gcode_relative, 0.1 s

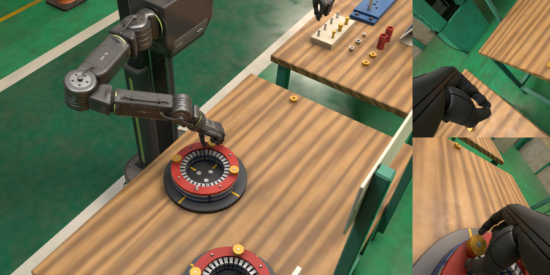R 429 -270 78, 0 0 -100, 68 73 0, 26, tips 11 12 104, 13 66 106, 6 36 56, -8 35 48, -18 35 45. L 453 358 238, 0 0 -100, -95 30 0, 0, tips 12 -33 103, 16 -42 105, 5 -37 57, -8 -34 51, -18 -34 46. Base. Camera 1041 -1088 1172, -42 54 -72, 79 61 -1

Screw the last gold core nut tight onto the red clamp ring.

T1 G91 G1 X0.0 Y0.0 Z0.0 A0.0 B0.0 C0.0 S27.9
T1 M100 (ring) 0.1 -0.3 2.8
T1 M100 (little) -0.8 1.3 1.5
